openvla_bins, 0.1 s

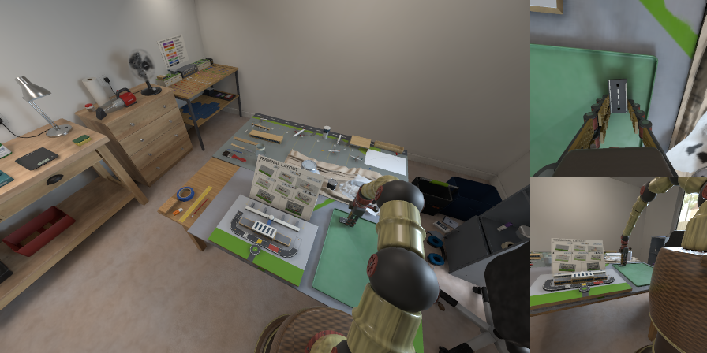R 505 263 1124, 0 68 73, 32 -70 64, 35. Base. Camera 1051, 0 -68 -74

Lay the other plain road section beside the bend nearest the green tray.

121 123 116 128 121 120 51 128 128 128
